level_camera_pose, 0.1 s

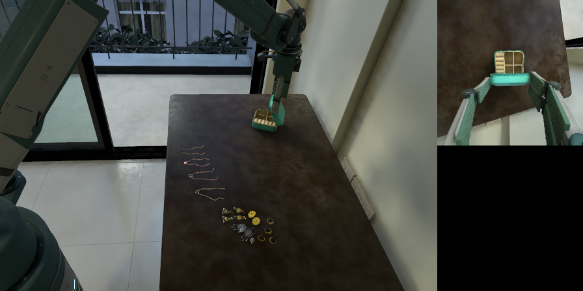R 262 688 1013, 2 100 2, 29 -2 96, 100. Camera 806, 3 68 73, 100 -5 0
R565672503502600502529498596100

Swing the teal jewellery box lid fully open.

R569672502487599505529499596096
